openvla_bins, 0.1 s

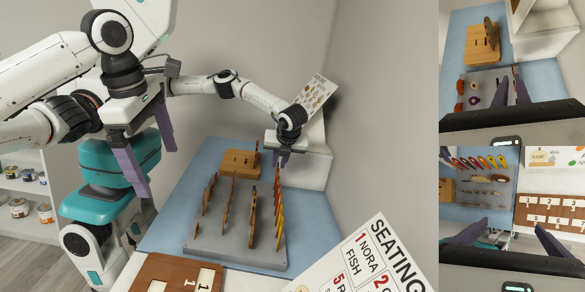R -124 42 525, 16 81 56, -22 59 -78, 128. L 209 62 918, 4 54 84, 98 12 -12, 18. Base. Camera 531, 7 -92 -39

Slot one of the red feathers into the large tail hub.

128 128 128 128 128 128 255 128 135 130 128 128 129 36 128 128 128
